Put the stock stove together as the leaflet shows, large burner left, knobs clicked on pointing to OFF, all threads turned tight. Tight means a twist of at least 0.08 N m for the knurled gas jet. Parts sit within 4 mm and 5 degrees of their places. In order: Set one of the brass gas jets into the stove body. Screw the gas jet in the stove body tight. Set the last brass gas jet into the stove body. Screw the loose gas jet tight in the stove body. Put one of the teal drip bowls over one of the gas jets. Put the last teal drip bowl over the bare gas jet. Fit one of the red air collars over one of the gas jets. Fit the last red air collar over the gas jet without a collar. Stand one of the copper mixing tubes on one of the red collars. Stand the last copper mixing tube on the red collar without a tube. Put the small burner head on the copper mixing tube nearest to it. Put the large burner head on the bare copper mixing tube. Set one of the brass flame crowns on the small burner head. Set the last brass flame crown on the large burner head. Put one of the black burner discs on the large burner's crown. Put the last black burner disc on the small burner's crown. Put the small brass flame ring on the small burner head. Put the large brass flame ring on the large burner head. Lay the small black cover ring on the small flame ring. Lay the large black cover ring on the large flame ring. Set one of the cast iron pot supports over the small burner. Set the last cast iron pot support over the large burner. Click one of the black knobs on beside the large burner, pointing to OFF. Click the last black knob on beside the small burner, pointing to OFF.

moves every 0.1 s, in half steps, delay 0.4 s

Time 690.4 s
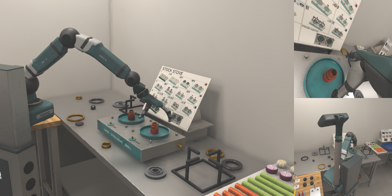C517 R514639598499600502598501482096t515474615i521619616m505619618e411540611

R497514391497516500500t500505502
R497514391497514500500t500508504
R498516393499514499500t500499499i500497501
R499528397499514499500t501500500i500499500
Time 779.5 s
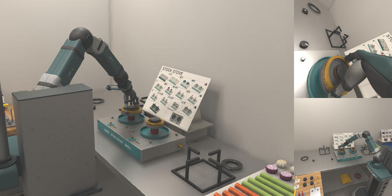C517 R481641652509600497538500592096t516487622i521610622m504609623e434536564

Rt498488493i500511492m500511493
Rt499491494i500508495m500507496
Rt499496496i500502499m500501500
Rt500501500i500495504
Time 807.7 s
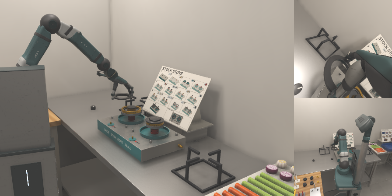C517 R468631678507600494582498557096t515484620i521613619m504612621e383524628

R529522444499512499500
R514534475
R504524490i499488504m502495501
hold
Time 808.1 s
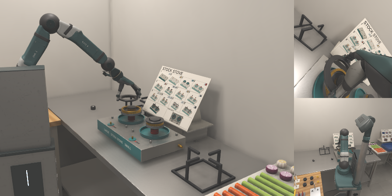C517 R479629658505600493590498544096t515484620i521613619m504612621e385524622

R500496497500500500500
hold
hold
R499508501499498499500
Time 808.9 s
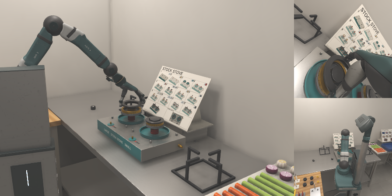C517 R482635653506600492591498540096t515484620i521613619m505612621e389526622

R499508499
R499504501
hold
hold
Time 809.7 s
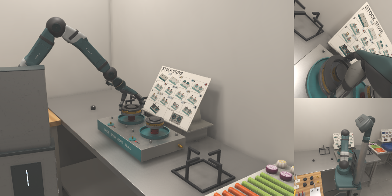C517 R481640653507599491591498542096t515484620i521613619m505612621e392528623

hold
R500500500t501512503i499491503m501496501
R500500500t500504501i500497501m500499500
Rt500499499i500501499m500501499
Rt499497498i500503498m500503498
Rt500495498i500504497m500504497
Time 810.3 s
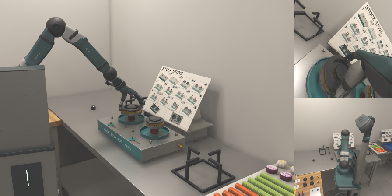C517 R481640653507599491591498542096t515484620i521613619m504612621e392528623

Rt499496499
Rt501495498i500501499
Rt501496498m500502500
Rt499497498i500500501m500502500
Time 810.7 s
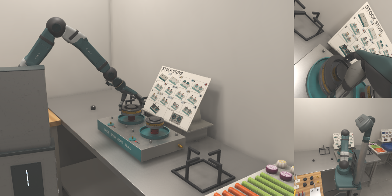C517 R481640653507599491591498542096t515482619i521616618m504614620e392528623

Rt499498498i500501500
hold
hold
R500480500
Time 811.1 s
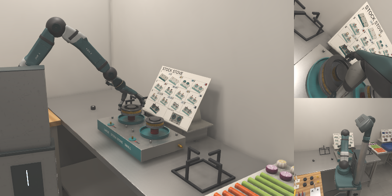C517 R481640653507599491591498542096t516476617i521618616m504618618e392528623

R500460500
R499454499m500501499
R499460499
R500476500
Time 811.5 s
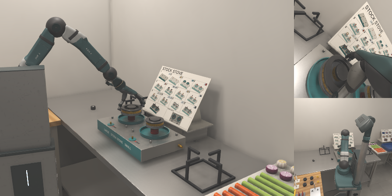C517 R481640653506599491591498542096t515475615i521619616m504619618e391527623

R501492501
hold
hold
hold
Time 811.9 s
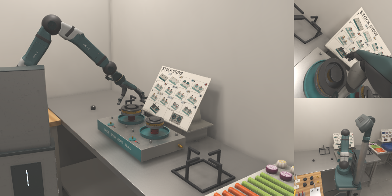C517 R481631652507599491591497542096t515475615i521619616m504619617e386524621

Rt500501501i499498502m500493502
Rt501504504i497494505m500463501
Rt501509506i495490506m501435481
Rt501511506i495489506m502436460
Rt502509505i497492504
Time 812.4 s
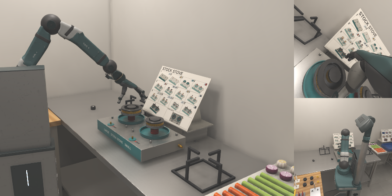C517 R481631653507599491591498542096t515475615i521619616m504619617e386524621

Rt499506503m502486474
Rt499503501
Rm500499495
R500498503t499509501i499495501
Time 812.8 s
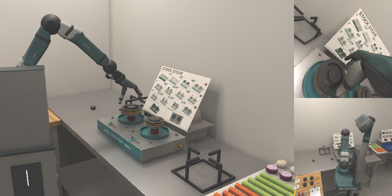C517 R481631653507599491591498542081t516484621i516609622m505550592e386524621

R498488513503500500500i499494501m500500499
R497478531503498500500t500508501i500495501
R494486557504494499500
R492502581509492497500
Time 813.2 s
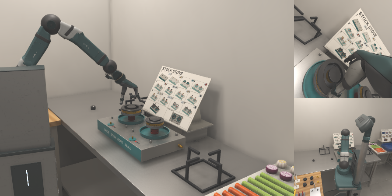C517 R481631653507599491591498542070t515488623i516604624m506544575e386524622

R492516595510492496500
R492520598510492496500
R489524598510492499500
R489526598510492499500t500503501i500506499
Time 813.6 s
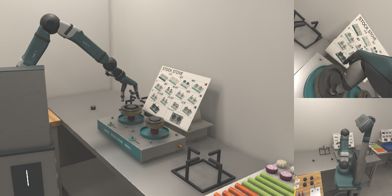C517 R480628662508600494589496544056t515497624i516594627m506544575e386525625

R491526599511494497500t500510501i500499500m500500498
R491526599513494499500t500499500i500503498m500500499
R489526598513494499500t500497499m500500501
R489526598510494499500i499506498m500500501
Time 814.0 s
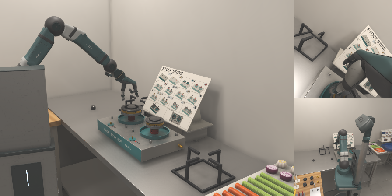C517 R479632682509600502587491549056t515498624i516593627m506544575e390529633

R489526598511494500500
R489526598513494499500
R491524593513494499500t500501500i500506498
R491522585511496500500t500509501i501500500m500500498
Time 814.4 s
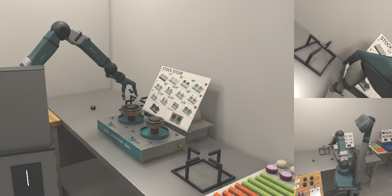C517 R477638704510599510584486552054t515499625i516592627m506544574e394536642

R491518568508498500500t499500500i500505498m500499500
R494512548506498500500t500498500i500504498m500500501
R497504525m500500501
Rt500498500i500505498
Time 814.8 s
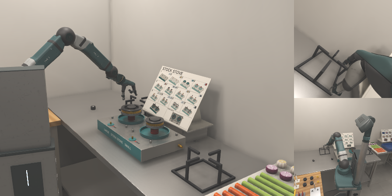C517 R476643724509598519582482554055t516498624i515593627m506544574e396544652

hold
hold
R500516500t500505501i500504499
R500532500t500516501i500493501m500500497
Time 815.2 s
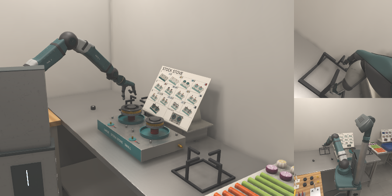C517 R475646733508597522581480555055t515498624i515593627m506543575e397548655

R500538500t501527500i501480502
R500536500t500500499i500506498m500500501
R501532501501500499500t500492499m500500502
R500536500i499514497
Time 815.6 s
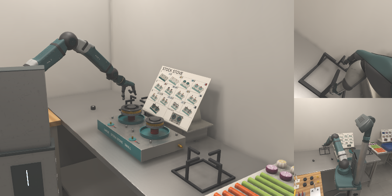C517 R475648733509597522581480555053t515500625i515593627m506543574e398549656

R501534501i499509497
R500514500t500509500i500499500m500500499
Rt500510500i500499500m500500498
R499506499m500500497
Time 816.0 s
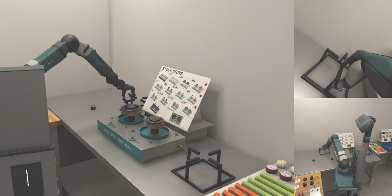C517 R474654733510597523581479555049t515504625i516594627m506543574e400553658

R499506499
hold
hold
hold
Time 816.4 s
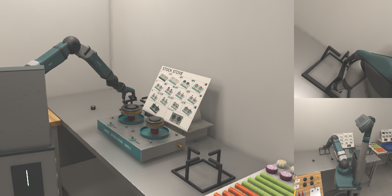C517 R475656733510597523581479555046t515508625i515596627m506544573e400554658

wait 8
R499508499t500501500
R497510497t500501500i500501500
R497510497497500503500t500499500
hold
hold
hold
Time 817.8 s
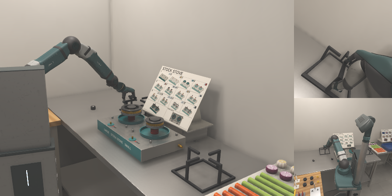C517 R475657733510597523581479555047t515508625i515596627m506544571e400554658

hold
R499500499i500497501
R499486499i500496501
R499472499
R500462500
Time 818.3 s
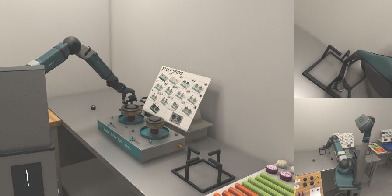C517 R475658733509597522581480555049t515508625i515599626m506544571e400554658

R500462500t500491500i500501500m500500501
R500464500i500500499m500500502
R500470500i500499499m500500503
R500482500i500499499
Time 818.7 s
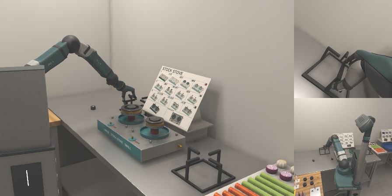C517 R475653733509597522581480555047t515507625i516596627m506544571e399551657

Rt500498500i500502498
hold
Ri500503498
R500502500
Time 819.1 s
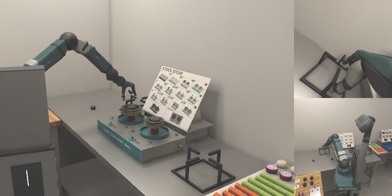C517 R475646733509597522581480555053t515499625i516591628m506543574e397548655

R503514503
R504528504
R504536504
R503536503t500504500i500495500
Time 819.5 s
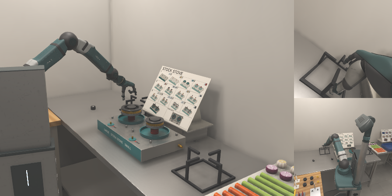C517 R475647733509597522581480555057t515497625i516595626m506544574e397548655

R500532500
R499524499
R499516499t500503500i500495500
R500508500t500503500
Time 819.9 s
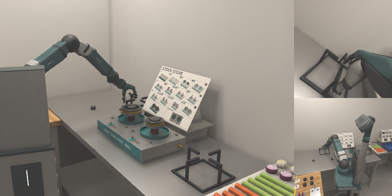C517 R475654734508597522581481555056t515498625i516594626m506544574e399552658

Rt500503500i500495500
Rt500503500i500501500
Rt500503500
Rt500503500
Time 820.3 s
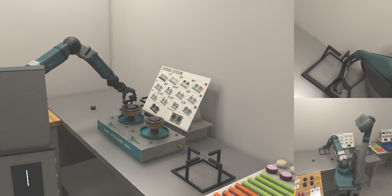C517 R475657734509597522581480555048t515503625i516588625m506544574e400554658

Rt500503500
Rt500504500i500495500
Rt501517499i501481499m500500498
Rt502530496i502469496m500500497
Rt502535494i502466494m500500497
Rt502537493i503465493m500500497
Rm500500497
Rm500500497
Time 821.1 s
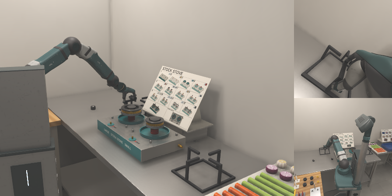C517 R475657734508597522581481555042t516508625i516585625m506544572e400555658

Rm500500497
hold
R501498499503500497500m500500497
hold
R501498499501500499500m500500497
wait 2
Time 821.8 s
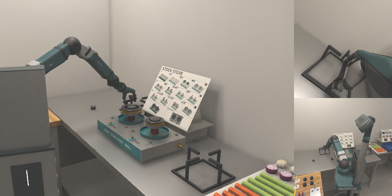C517 R475657733508597522582481555041t516508625i516585625m506544567e400555658

R500492500503500497500m500501499
R501484499
R499468496
R493452493
R482438487
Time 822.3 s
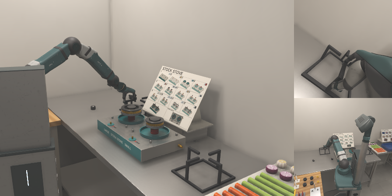C517 R475657733508597522582481555041t516508625i516585625m506544564e400554658

R475426480
R466422469501500499500
R458422460
R449424454501500499500
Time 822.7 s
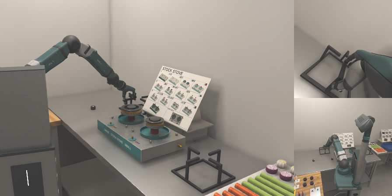C517 R474652732507597522582482554042t515508625i516585625m506545563e398549656

R444426451501500499500
R438430449500500500500
R437430447
R440432447503500500500
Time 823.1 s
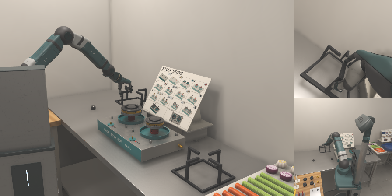C517 R466637726507597521582482554042t515508625i516585626m506545563e388535647

R441434449501500501500
R444438451
R449444457
R461454466501500499500
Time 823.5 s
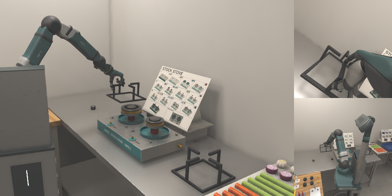C517 R453623715505598521582484554042t515508625i516585626m506545563e375523635

R471464473
R482474481501500499500
R489480489t504536493
hold
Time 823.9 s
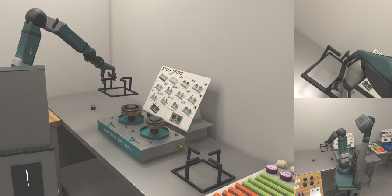C517 R441611705504598520583485554042t515507625i516585626m506545563e362516624

hold
hold
R500492497504500496500
R500492497
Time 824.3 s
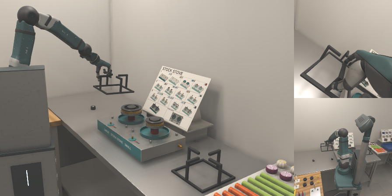C517 R438608702503598520583487554042t516507625i516585626m506545563e359515621

R500492497503500494500 B500500504
B500500518
B500500536
Rt501537493 B500500551
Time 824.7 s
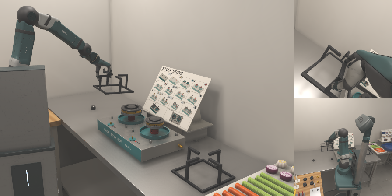C517 R438608702503598520583486554042t517507625i516585625m506545563e359515621

R497492500 B500500559
B500500560
R499494499 B500500553
Rt500536493 B500500539
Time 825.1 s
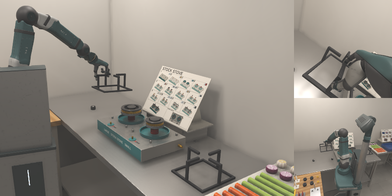C517 R430608708502598521579486560042t518507625i516585625m506545563e356515621

B500500521
R504492496 B498500506
R506492494 B492500499
B483500498
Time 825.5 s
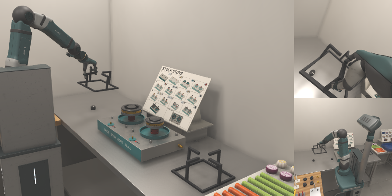C517 R409608720498598521567486573042t517507625i516585626m506545563e352515622

B475500499
B467500500
B459500500
B453500500
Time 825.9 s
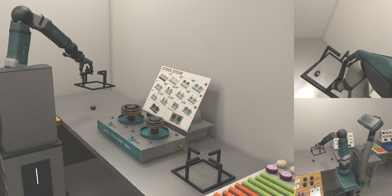C517 R408608719498598520566486574042t515507624i516585626m506545563e354515619

B447500500
B442500500
Rt504537493 B437500500
B434500500
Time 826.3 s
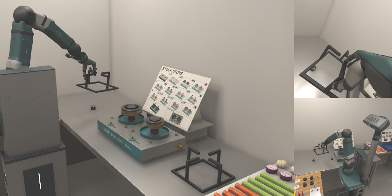C517 R417608706498598520566486574042t515507624i516585626m506545563e363515605

B431500500
B430500500
B429500500
B430500500
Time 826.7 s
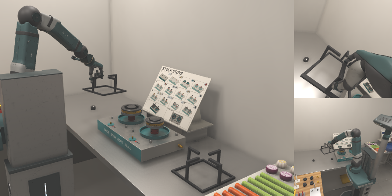C517 R432608684498598521566486574042t515507625i516585626m506545563e379515582

B432500500
B435500500
R500492500504500496500 B438500500
B442500500
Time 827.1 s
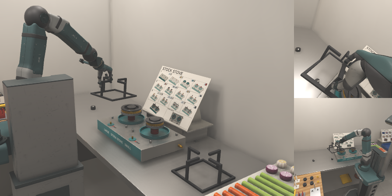C517 R449608659498598521566486574042t516507625i516585625m506545563e396515557

B448500500
B455500500
B462500500
B469500500
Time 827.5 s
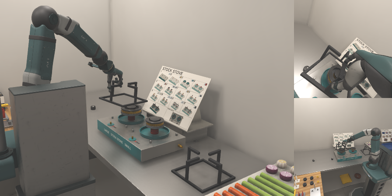C517 R465608635498598521566485574042t516507625i516585625m506545563e411515534

B476500500
Rt501537493 B484500500
hold
B499500492
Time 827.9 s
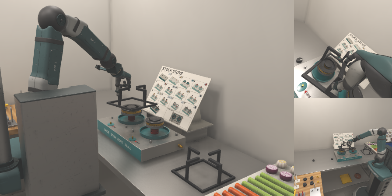C517 R476608620498598521566485574042t517507625i516585625m506545563e421515520

B500500476
R503494497 B500500458
R506492494 B500500446
B500500441
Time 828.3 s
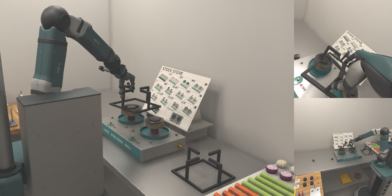C517 R479608615498598521566485574042t516507625i516585625m506545563e423515516

B500500443
B500500452
B500500467
B500500486
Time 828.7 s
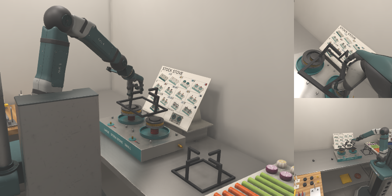C517 R495608607501598521575485565042t515508624i517585626m506545563e428515516

R496494501503500497500
hold
R499492499
hold
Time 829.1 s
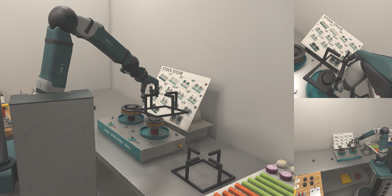C517 R510608596504598521583485554042t515507625i516585625m506545563e430515515

Rt504536493
hold
hold
R493492499503500497500
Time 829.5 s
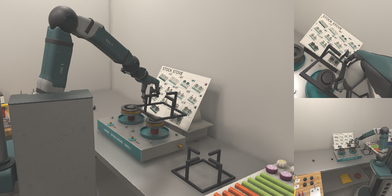C517 R509608597504598521583485554042t515507624i516585626m506545563e430515515

R486492500503500500500
R483496500
R482504498503500500500
R483514500503500500500
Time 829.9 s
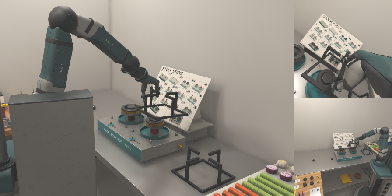C517 R509608597503598521583486554042t517507625i516585625m506545563e430515515

R483522500503500500500
R489530500501500499500
R493538499t501537493
R499538499
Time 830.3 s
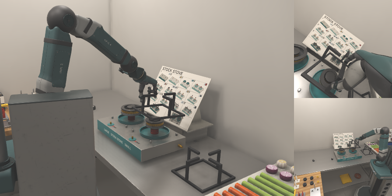C517 R505609597501598521583488554042t517507625i516585625m506545563e429515515

R500538497
R500530497
R500522497
R500514497
